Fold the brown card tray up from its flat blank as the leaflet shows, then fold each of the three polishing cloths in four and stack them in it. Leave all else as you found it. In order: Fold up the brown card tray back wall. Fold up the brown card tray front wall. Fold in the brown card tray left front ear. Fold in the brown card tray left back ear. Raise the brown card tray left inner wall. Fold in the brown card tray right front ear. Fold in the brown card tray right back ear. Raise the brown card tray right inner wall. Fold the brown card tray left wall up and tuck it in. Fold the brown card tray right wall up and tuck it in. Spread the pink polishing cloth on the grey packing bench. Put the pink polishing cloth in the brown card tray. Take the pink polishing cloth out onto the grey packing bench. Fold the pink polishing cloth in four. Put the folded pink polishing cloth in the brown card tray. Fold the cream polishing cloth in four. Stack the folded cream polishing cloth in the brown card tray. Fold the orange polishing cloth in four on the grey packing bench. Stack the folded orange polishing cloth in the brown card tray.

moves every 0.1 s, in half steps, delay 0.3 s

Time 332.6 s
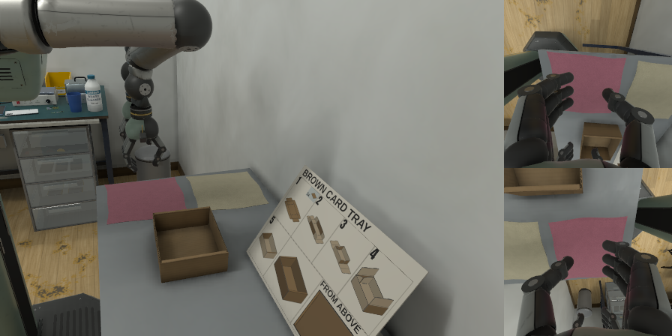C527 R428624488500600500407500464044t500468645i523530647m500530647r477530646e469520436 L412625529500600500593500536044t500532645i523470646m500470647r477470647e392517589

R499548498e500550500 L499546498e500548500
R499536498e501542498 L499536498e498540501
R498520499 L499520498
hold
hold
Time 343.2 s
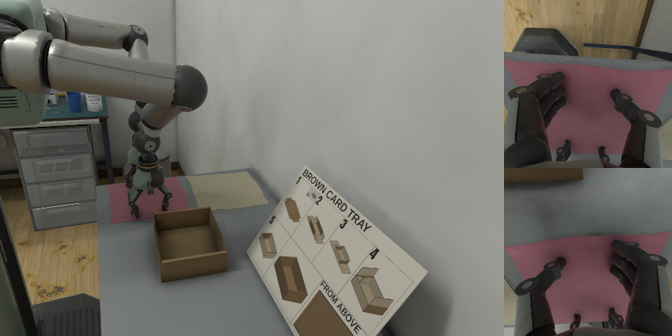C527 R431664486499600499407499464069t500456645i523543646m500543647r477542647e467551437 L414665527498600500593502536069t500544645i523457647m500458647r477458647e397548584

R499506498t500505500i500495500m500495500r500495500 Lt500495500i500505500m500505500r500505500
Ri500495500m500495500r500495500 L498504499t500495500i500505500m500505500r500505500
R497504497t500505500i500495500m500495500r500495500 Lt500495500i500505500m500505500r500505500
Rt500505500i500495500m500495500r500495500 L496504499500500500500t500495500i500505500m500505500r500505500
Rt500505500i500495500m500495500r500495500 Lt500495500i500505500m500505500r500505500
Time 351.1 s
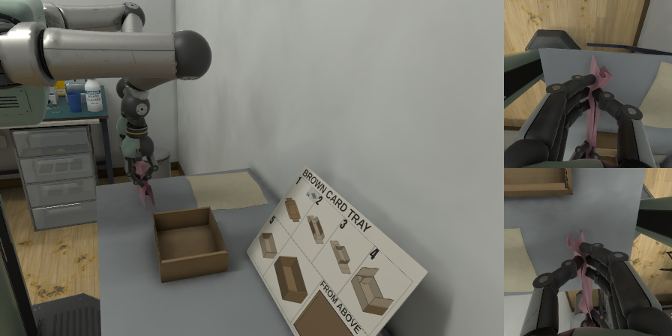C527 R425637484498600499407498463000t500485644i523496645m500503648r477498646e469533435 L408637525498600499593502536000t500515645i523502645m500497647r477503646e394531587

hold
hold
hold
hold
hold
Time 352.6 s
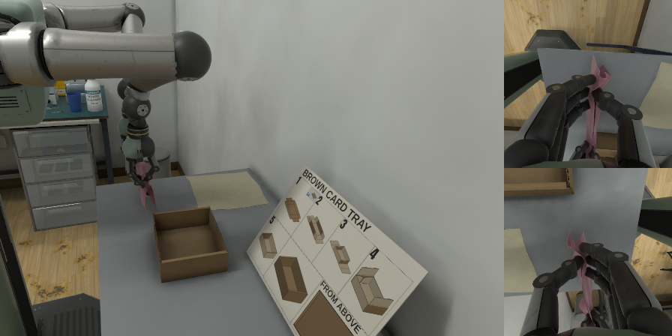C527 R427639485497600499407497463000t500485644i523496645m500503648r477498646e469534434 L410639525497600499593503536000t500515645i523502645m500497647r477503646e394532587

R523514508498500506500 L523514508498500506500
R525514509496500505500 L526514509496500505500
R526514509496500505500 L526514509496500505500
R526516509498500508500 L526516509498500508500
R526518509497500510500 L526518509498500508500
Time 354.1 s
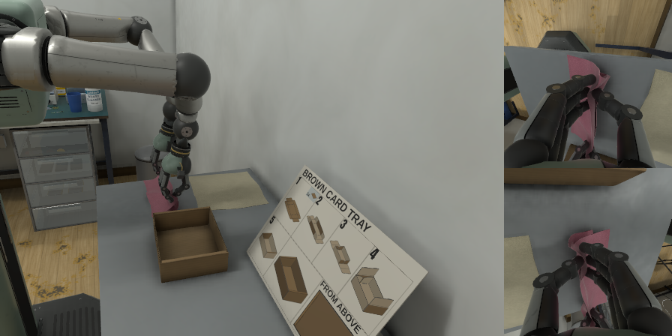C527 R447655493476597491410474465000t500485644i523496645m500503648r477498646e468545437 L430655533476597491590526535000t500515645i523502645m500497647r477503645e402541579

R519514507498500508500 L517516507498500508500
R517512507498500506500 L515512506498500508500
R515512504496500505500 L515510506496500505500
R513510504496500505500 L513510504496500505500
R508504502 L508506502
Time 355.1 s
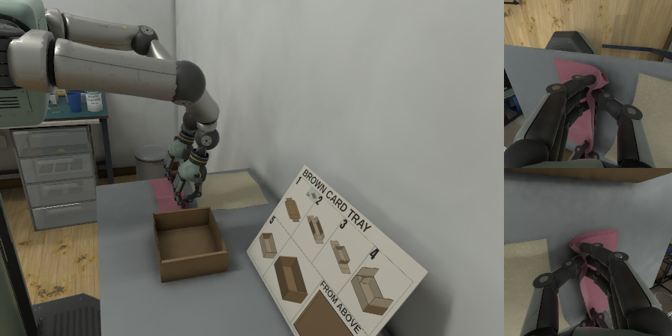C527 R454661496467593487413464466000t500485644i523496645m500503648r477497646e465550445 L437661536466593487587536534000t500514645i523502645m500497648r477503645e409547570

hold
hold
L498496499
hold
hold
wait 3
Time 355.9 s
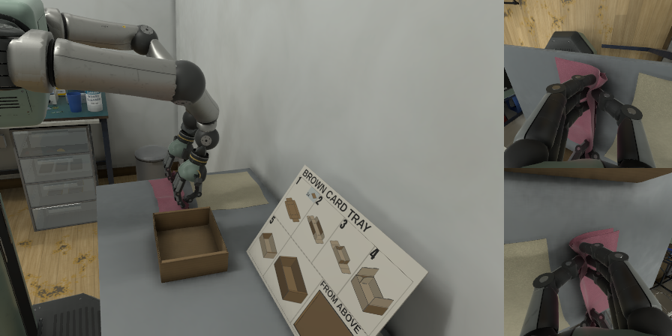C527 R454661496467593487413464466000t500485644i523496645m500503648r477497646e465550445 L437661536466593487587536534000t500514645i523502645m500497648r477503645e408546570

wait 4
R500498500i500501500r500499499 L500498500i500499500m500506497r500500499
R502498501t500503499i500506501m500499498r500505500 L502498501t500497498i500494501m500501498r500495500
R502498499t500498500i500515502m500509499r500514501 L502500501t500502500i500485502m500491499r500485501
R502498499t500504500i500511501m500505499r500511501 L502500501t500497500i500490501m500495499r500489501
R504498501t500500501i500511501m500509499r500511501 L504498501t500500501i500490501m500492500r500489501
R506496502t500497501i500510501m500509500r500510501 L508494502t500504501i500491500m500492500r500491501
R508496502t500492500i500511500m500511500r500511500 L508494502t500508500i500489500m500489500r500489500
R508496502t500489500i500512500m500511500r500512500 L506496502t500511500i500488500m500488500r500488500
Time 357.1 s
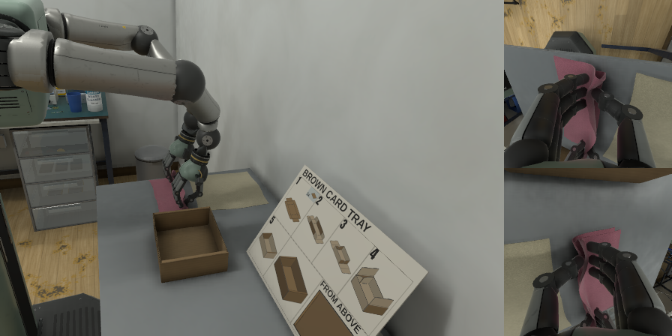C527 R455661496467593487413464466005t500486644i523508646m500509647r477509646e464550446 L438661536466593487587536534004t500513644i523491646m500491647r477491646e409547569

R506496502t500488500i500512500m500512500r500512500 L506496502t500512500i500488500m500488500r500488500
R508492502t500499500i500501500m500501500r500501500 L507492504t500501500i500499500m500499500r500499500
R511484505t500499500i500501500m500501500r500501500 L509484505t500501500i500499500m500499500r500499500
R513474506t500498500i500502500m500502500r500502500 L513474506t500503500i500498500m500498500r500498500
R513468506t500493500i500507500m500507500r500507500 L515468504t500508500i500493500m500493500r500492500
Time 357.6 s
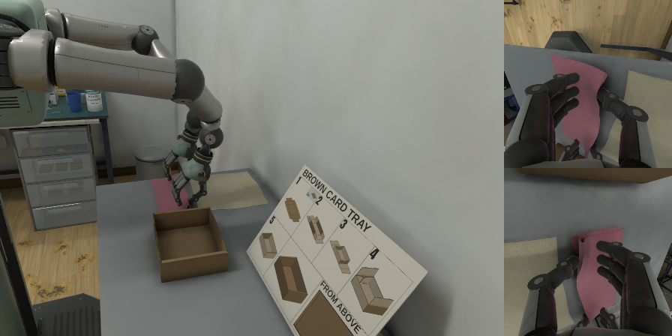C527 R458659497467593487413464466029t500476645i523522647m500523646r477523647e464549447 L441660538466593487587536534028t500524645i523478646m500478647r477478646e410546568

R513468506500502500500t500489500i500510500m500510500r500510500 L517466505t500511500i500490500m500490500r500489500
R502470507499516498500t500488500i500511500m500511500r500511500e502480499 L525464509503500497500t500511500i500489500m500489500r500489500
R490472507498530493500e510488480 L533464515505500491500
R483470508496536491500e511492474 L537462516505502489500t500505500
R481470507496538493500 L537460516505502489500t500503500
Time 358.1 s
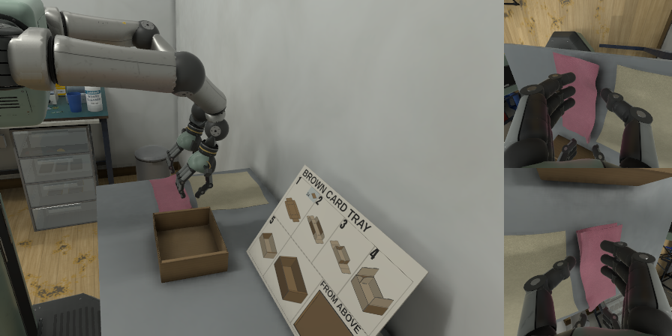C527 R461653499467593488411465470045t500468645i523530647m500531647r477531647e464544447 L446652540467594487587535534044t500532645i523469646m500470647r477469646e411541567

R483470510496538493500 L539460517506502487500
R481474509496536491500 L538464519504500487500
R478484511496538491500 L539474517503500488500
R475492510496538491500 L537484515505502489500
R475498508498538493500 L538490513505502489500
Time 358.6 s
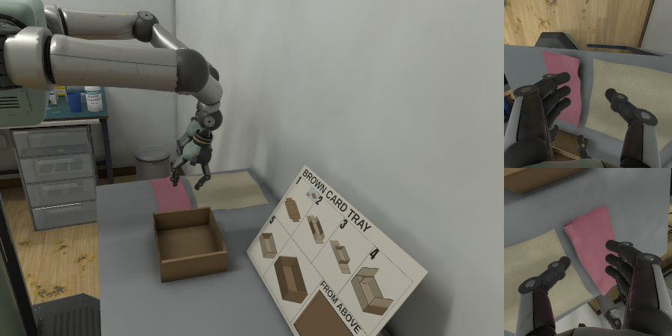C527 R457645502472596495404472504054t500463645i523535647m500535646r477535647e467543440 L457643545478597492591524534054t500537645i523465646m500465647r477465646e411534568

R475498510498538493500 L540490513505500489500
R473498509496536493500 L538492513505500489500
R473496509496536491500 L538492513503502488500
R473498509496538491500 L537492515503502488500
R475498510496538491500 L537492515505502489500
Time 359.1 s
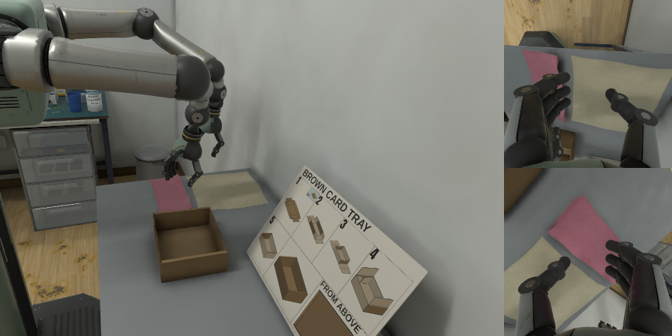C527 R451644505478598501410480538054t500463645i523535647m500535646r477535647e468546437 L469640549487599496593513534054t500537645i523465646m500465647r477465646e413532565

R475498510496536491500 L538492513505500489500
R475496510498536493500 L534492512505500491500
R472496511498538493500e495496519 L521494508502500494500
R472498511496538491500e493482527
R474498511496538491500e490484535 L496498499501500498500
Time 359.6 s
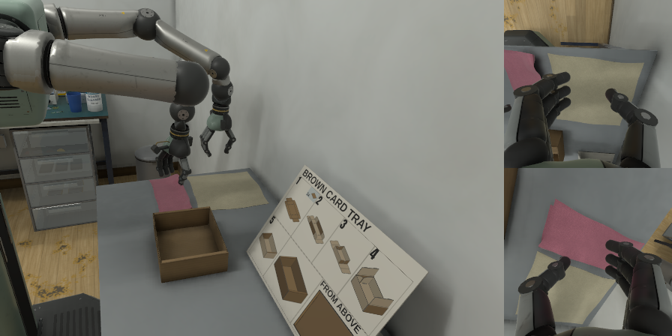C527 R444644509488599504430489570054t500463645i523535647m500535646r477535647e467549438 L480638553497600500594503533054t500537645i523465646m500465647r477465646e414533561

R474498511496538491500e490494530 L496498499
R473498509496538493500e488488534
R475496508496534493500e485486537
R484498504497522495500e489494524
R494498500
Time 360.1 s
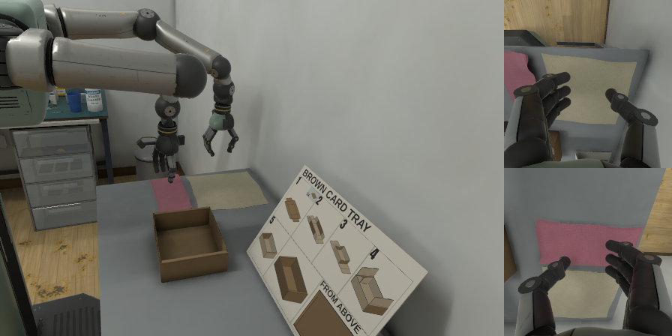C527 R437644512497600503458496591054t500463645i523535647m500535646r477535647e465545446 L481638553498600500594502533054t500537645i523465646m500465647r477465646e414533561

hold
hold
hold
hold
R502516501t500502500i500498500m500498500r500498500
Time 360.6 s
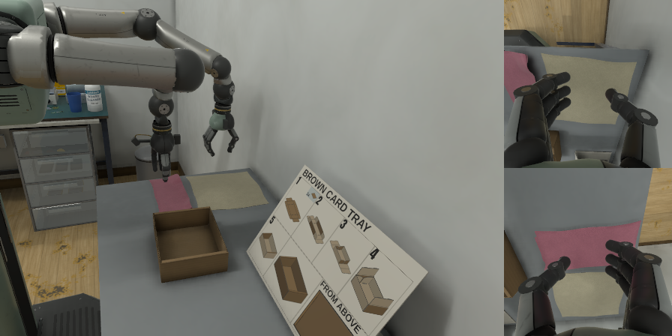C527 R436644512499600502464498593054t500463645i523535647m500535646r477535647e464544449 L481638553498600500594502533054t500537645i523465646m500465647r477465646e415532561

R508534502i500499500m500499500r500499500
R510542503501500498500t500505500i500497500m500498500r500497500
R510542503t500502500m500498500
R510542503t500503500
R508540502t500501500
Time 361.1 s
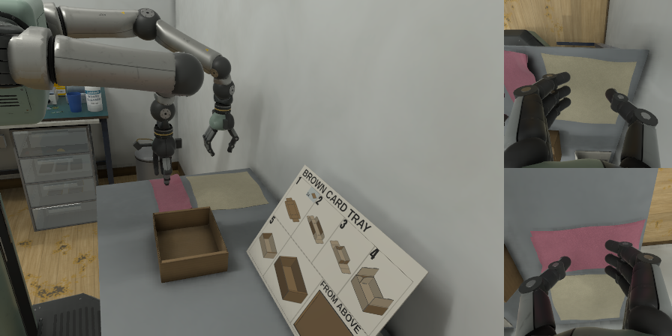C527 R438650513499600502464498593052t500465645i523534647m500534646r477534647e463548450 L481638553498600500594502533054t500537645i523465646m500465647r477465646e415532561

R504530501m500499500
R500522500
R499520498
R499518498
R499510498500498500500
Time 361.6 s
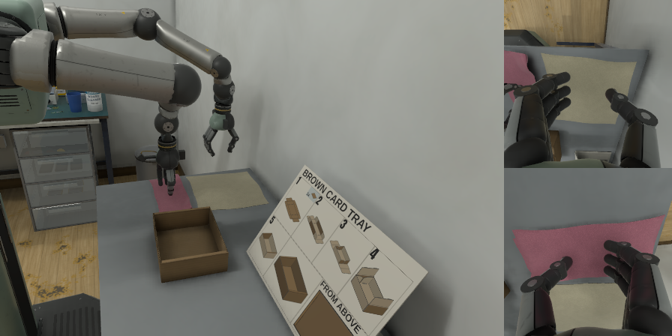C527 R440660514499600502464498593048t500467645i523532647m500533646r477532647e461554451 L481638553498600500594502533054t500537645i523465646m500465647r477465646e415532561

hold
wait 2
R500500500
R500504500
R499506498
R499506498
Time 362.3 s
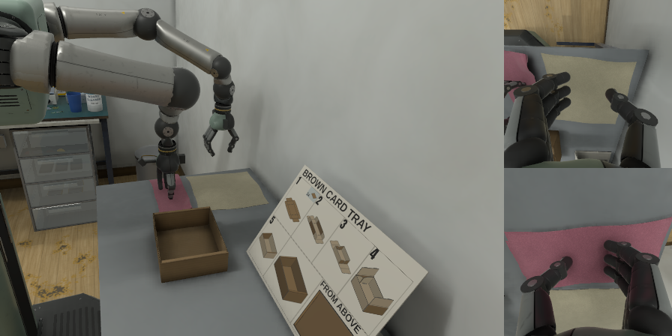C527 R440662514499600502463498593048t500467645i523532647m500532647r477532647e461555451 L481638553498600500594502533054t500537645i523465646m500465647r477465646e415532561

R498504499
R498504499
R498504499
R498506499t500502500i500498500m500498500r500498500
Rt500505500i500495500m500495500r500495500
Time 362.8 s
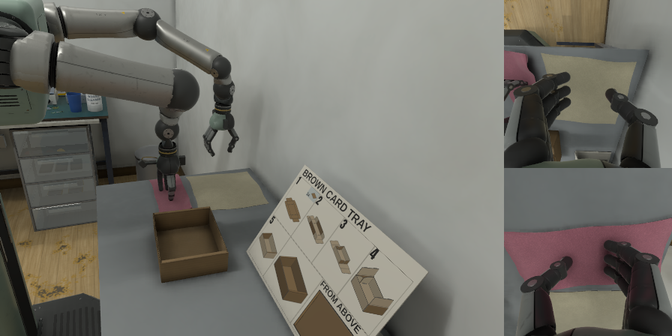C527 R440664514499600502463498593048t500467645i523532647m500532647r477532647e460556451 L481638553498600500594502533054t500537645i523465646m500465647r477465646e415532561

R498504499
Ri500495500m500495500r500495500
Rt500505500i500495500m500495500r500495500
Rt500505500i500495500m500495500r500495500
Rt500505500i500495500m500495500r500495500
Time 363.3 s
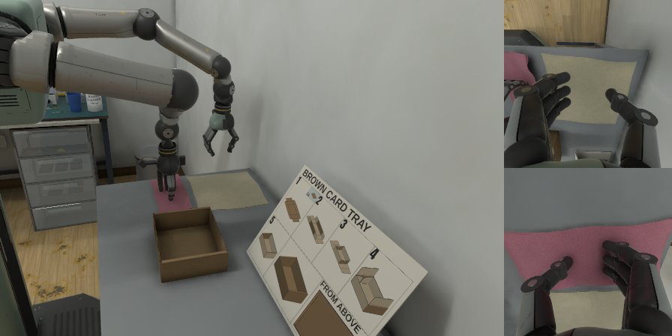C527 R440664514499600501463499593042t500469645i523529647m500529647r477529647e460556452 L481638553498600500594502533054t500537645i523465646m500465647r477465646e415532561

Rt500505500i500495500m500495500r500495500
Rt500505500i500495500m500495500r500495500
Rt500505500i500495500m500495500r500495500
Rt500505500i500495500m500495500r500495500
Rt500505500i500495500m500495500r500495500
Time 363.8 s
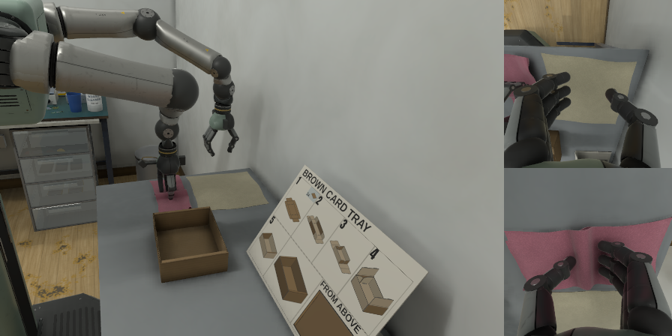C527 R440664514499600501463499593031t500473645i523522647m500522647r477522647e460556452 L481638553498600500594502533054t500537645i523465646m500465647r477465646e415532561

Ri500495500m500495500r500495500
Rt500504500i500495500m500495500r500495500
Rt500504500i500495500m500495500r500495500
Rt500504500i500495500m500495500r500495500
Rt500504500i500495500m500495500r500495500
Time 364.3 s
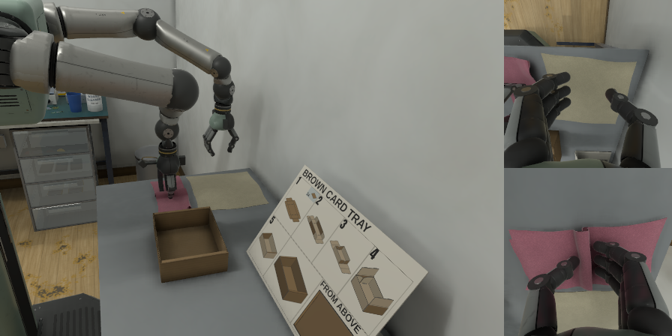C527 R440664514499600502463498593019t500479645i523515646m500515647r477515647e460556451 L481638553498600500594502533054t500537645i523465646m500465647r477465646e415532561

Rt500504500i500495500m500495500r500495500
Rt500504500i500495500m500494500r500495500
Rt500499500i500495500m500494500r500495500
Ri500495500m500498499r500494500
Ri500495500r500494500
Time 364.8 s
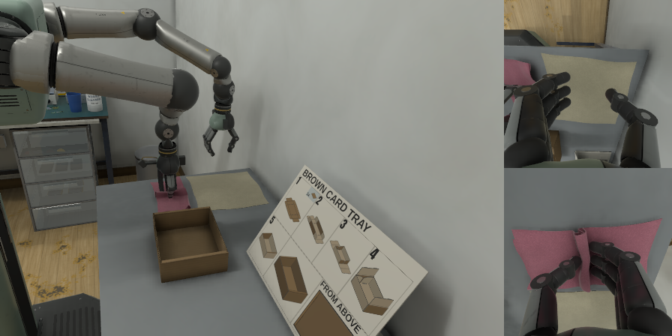C527 R440664514499600502463498593011t500481645i523509647m500511647r477509647e460556451 L481638553498600500594502533054t500537645i523465646m500465647r477465646e415532561

Rt500501500i500494500r500494500
Rt500503499i500499499m500497499r500499499
Rt500506498i500498498m500495498r500498498
Rt500509497i500497498m500493498r500497498
hold
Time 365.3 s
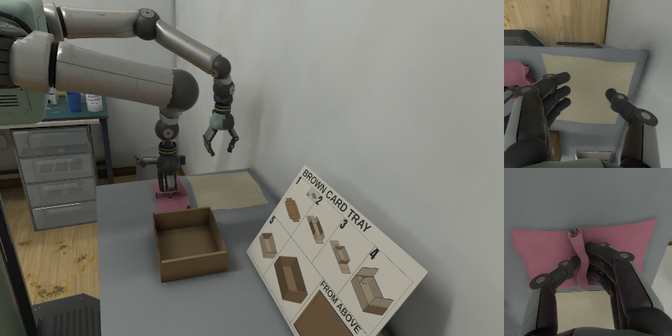C527 R440664515499600502463498593012t500480645i523503647m500509647r477502647e460556451 L481638553498600500594502533054t500537645i523465646m500465647r477465646e415532561

Rr500498499
hold
hold
hold
R499490498
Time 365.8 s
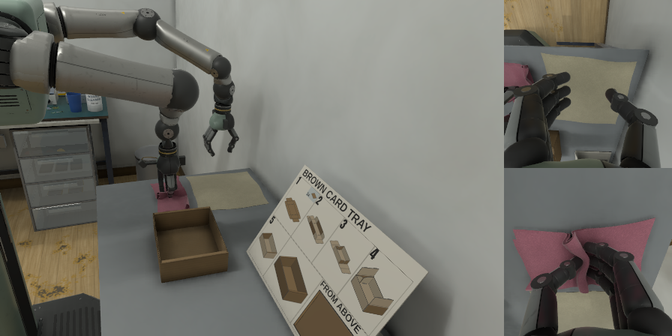C527 R440664514499600502463498593005t500483644i523503646m500506646r477500645e460556451 L481638553498600500594502533054t500537645i523465646m500465647r477465646e415532561

R499478498
R499470498
R497464497
R497462497
R499462498
R499462498
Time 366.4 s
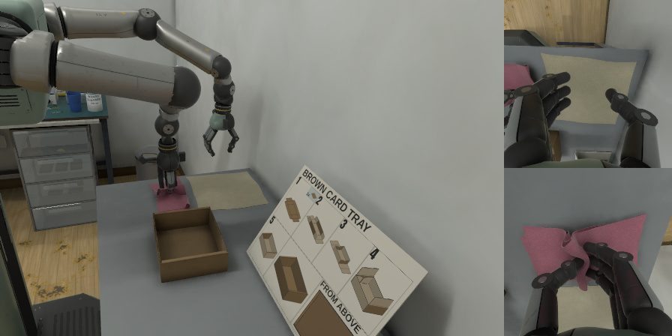C527 R440658514499600502463498593003t500485643i523502646m500506646r477500645e462553450 L481638553498600500594502533054t500537645i523465646m500465647r477465646e415532561

R498462499
R499458496
R502458494
R502456492e505470495
R500456492e505458495
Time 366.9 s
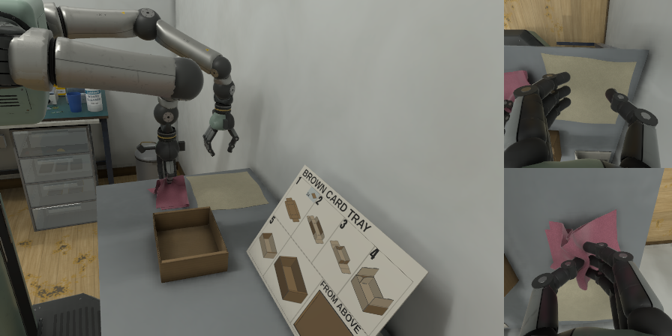C527 R440648514499600502463498593003t500485643i523502646m500506646r477500645e463548449 L481638553498600500594502533054t500537645i523465646m500465647r477465646e415532561

R500456492e505450497
R500460492e505458497
R503462488
R505464483
R506468479e507466481
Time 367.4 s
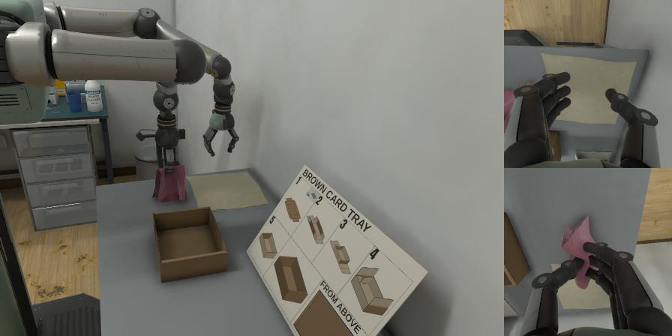C527 R441637512499600502463498593003t500485643i523502646m500506646r477500645e465537447 L481638553498600500594502533054t500537645i523465646m500465647r477465646e415533561

R506468479e504454485
R504468478e502460484
R504470478
R507478475
R510484472
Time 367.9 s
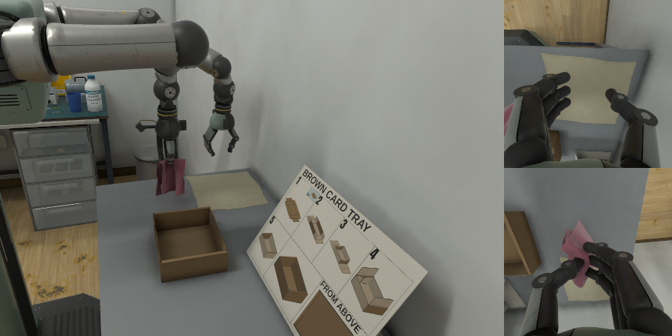C527 R442628507499600502463498593003t500485643i523502646m500506646r477500645e466527442 L481638553498600500594502533054t500537645i523465646m500465647r477465646e415532561

R510490470r500499500
R510490470
R509490469t500504499
R507488473
R505492483
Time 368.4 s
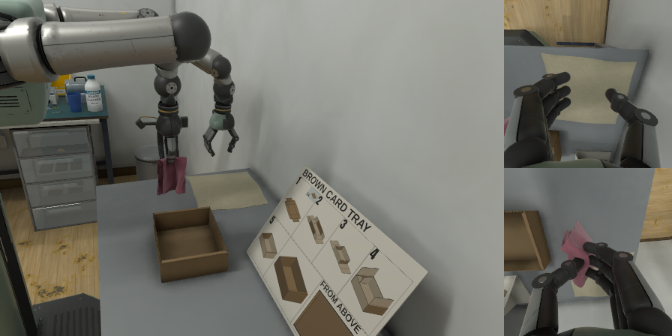C527 R445624500499600502463498593003t500485643i523502646m500506646r477499645e468524434 L481638553498600500594502533054t500537645i523465646m500465647r477465646e415533561

Rt500504499i500498499m500496499
hold
hold
Rm500495498r500499500
Ri500499500
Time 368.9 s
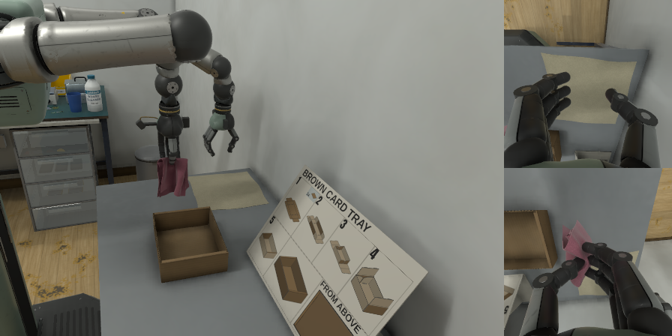C527 R447623496499600502463498593002t500486643i523500645m500506647r477499645e469524430 L481638553498600500594502533054t500537645i523465646m500465647r477465646e415533561

Rt500504499
hold
Ri500499500
hold
Rm500494498r500499499
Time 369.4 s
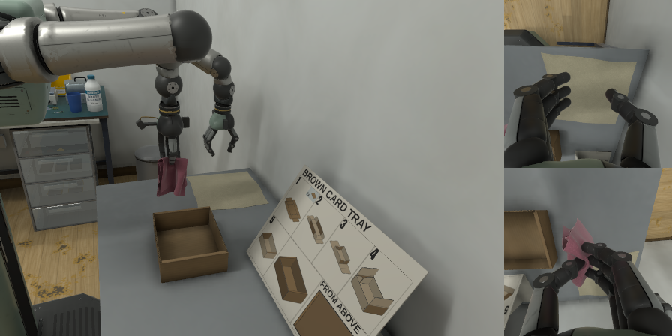C527 R447623496499600502463498593002t500487644i523500645m500506647r477499645e469524430 L481638553498600500594502533054t500537645i523465646m500465647r477465646e415533561

hold
hold
Rr500499500
hold
hold
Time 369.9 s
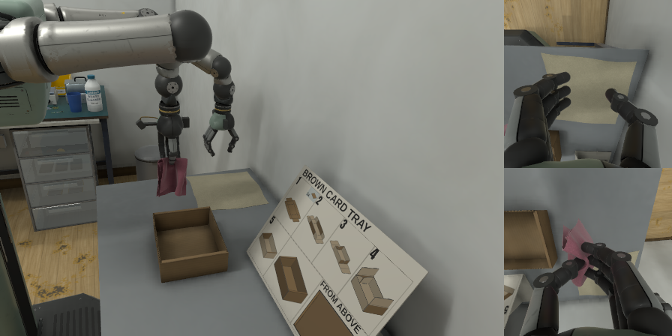C527 R447623496499600502463498593002t500486644i523499645m500506647r477498645e469524430 L481638553498600500594502533054t500537645i523465646m500465647r477465646e415533561

Ri500499500
hold
hold
Rt500505499
hold
